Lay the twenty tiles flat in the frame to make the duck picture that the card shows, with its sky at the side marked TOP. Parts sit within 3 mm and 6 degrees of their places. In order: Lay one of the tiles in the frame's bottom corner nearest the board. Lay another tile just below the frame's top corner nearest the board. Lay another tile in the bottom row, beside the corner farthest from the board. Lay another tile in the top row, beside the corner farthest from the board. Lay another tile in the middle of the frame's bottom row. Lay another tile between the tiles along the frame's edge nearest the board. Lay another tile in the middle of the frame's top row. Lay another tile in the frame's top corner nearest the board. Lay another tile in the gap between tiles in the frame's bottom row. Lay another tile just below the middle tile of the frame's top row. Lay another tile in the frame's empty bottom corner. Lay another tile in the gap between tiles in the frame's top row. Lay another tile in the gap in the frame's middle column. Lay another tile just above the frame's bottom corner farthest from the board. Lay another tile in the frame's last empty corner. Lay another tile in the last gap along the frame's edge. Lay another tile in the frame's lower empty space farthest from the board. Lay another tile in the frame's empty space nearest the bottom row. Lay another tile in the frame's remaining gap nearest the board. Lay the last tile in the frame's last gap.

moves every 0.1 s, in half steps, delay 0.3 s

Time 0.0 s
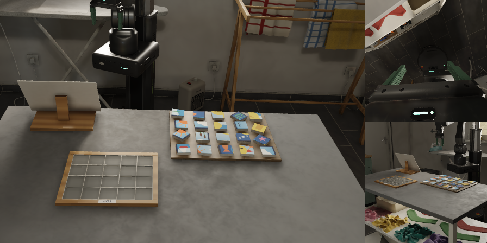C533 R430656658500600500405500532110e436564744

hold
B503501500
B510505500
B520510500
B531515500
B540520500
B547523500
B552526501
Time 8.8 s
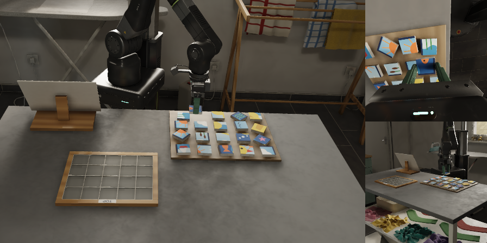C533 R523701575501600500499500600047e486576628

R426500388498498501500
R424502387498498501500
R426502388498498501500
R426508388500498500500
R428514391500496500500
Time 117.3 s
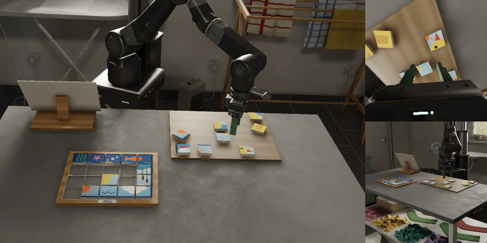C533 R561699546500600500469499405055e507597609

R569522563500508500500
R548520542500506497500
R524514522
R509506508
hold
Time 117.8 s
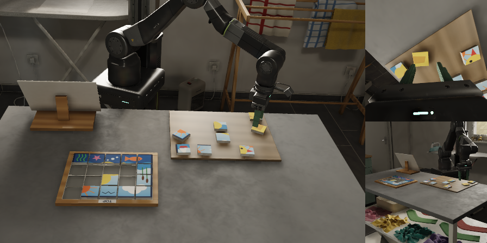C533 R582703564499600500460499408055e519603618

R498498501500500500500
R497498500
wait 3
R496500498
hold
hold
R498498501
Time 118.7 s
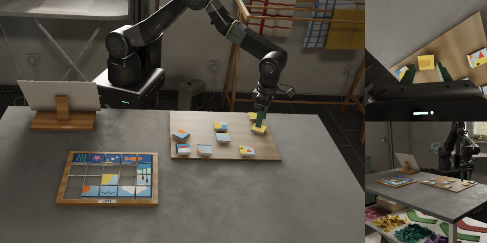C533 R585705567500600500459500409055e521604619

hold
R498500501
R498514501
R498530501
R497532500
R497524500500500500488
R498510501
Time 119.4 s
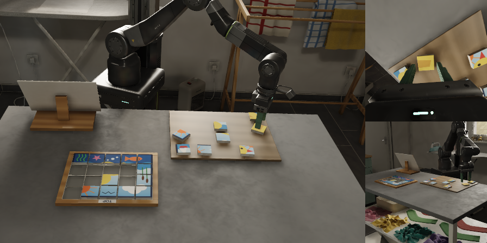C533 R585707567500600500459500409055e522605619

R498502501
hold
hold
hold
R498500501500500500495
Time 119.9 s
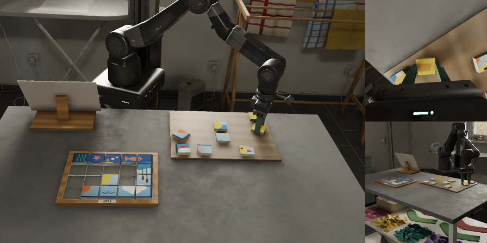C533 R585712567500600500459500409047e523607618

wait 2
R498480501
R496460498
R484452492500504500500
R468456485500508500500
R440462468500514500500
R414468455500520500500
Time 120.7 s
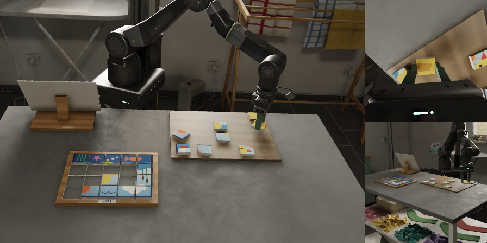C533 R585707566500600500459500409047e522605619

R400480446500524500500
R393490444500526500500
R392496442500526500500
R391498441500526500500
R392498442498526501500
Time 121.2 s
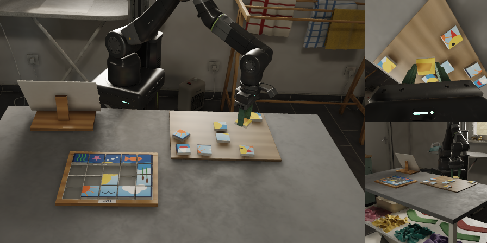C533 R565699555500600500444500417047e511596616

R392498442498526501500
R392498442500526500500
R392498442500526500500
R391498445498526501500
R391498445498526501500
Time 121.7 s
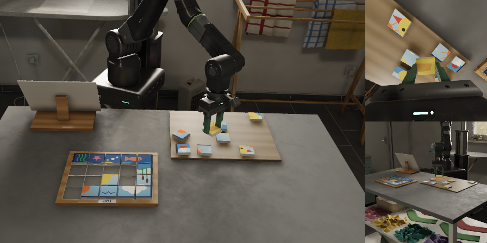C533 R538699541500600500427500432047e496591608

R392498442500526500500
R392498442501526502500
R393498444501526502500
R393498444498526501500
R393500444498526501500
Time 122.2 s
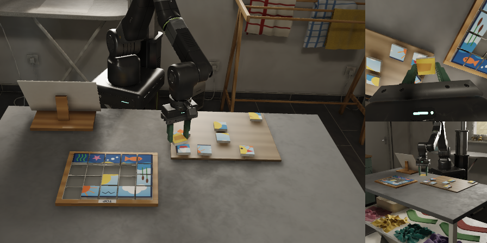C533 R509699525501600500412501452047e483590599

R391502445498526501500
R391508445500526500500
R396512444500526500500
R410516453498522501500
R429518464498516501500
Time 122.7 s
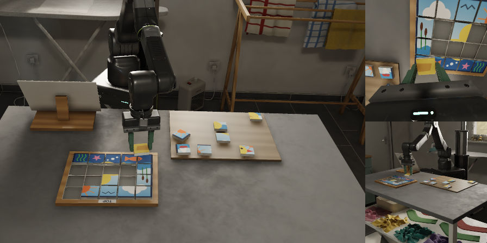C533 R476700507500600500403500478047e470594588

R457514480498510501500
R481508492
R494502499
R498498501499500498500
R498498501
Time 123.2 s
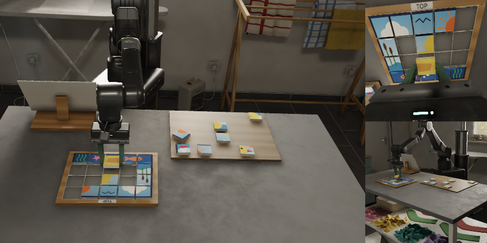C533 R458704497500600500400500493047e461601579

hold
hold
hold
R501496504
hold
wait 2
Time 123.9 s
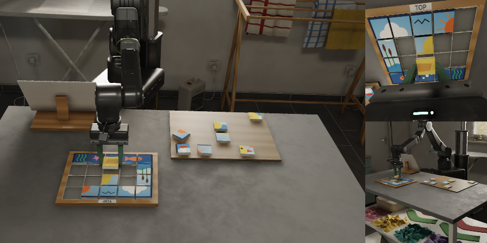C533 R457705497500600500400500493047e460601578

R500514503
R500528503
R500530503
R498522504
R498516504
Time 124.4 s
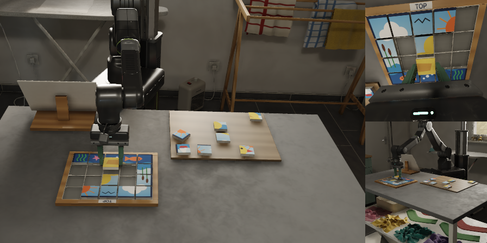C533 R458707497500600500400500493047e460602578

R498510501
R498504501
hold
hold
R500498503500500500510
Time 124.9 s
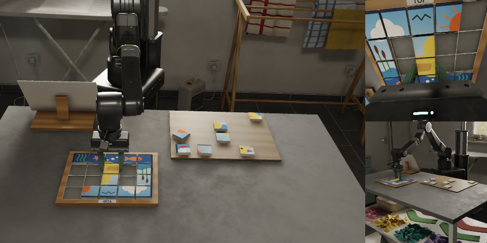C533 R458712497500600500400500493047e461604576

R500498503500500500508
hold
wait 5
R498490501
R498474501
R505460506
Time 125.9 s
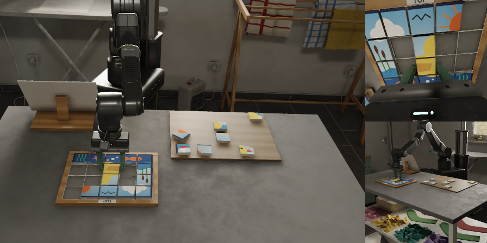C533 R458712497500600500400500493055e461604576

R518452514
R544456527
R570462542
R590472554500498500500
R599482559
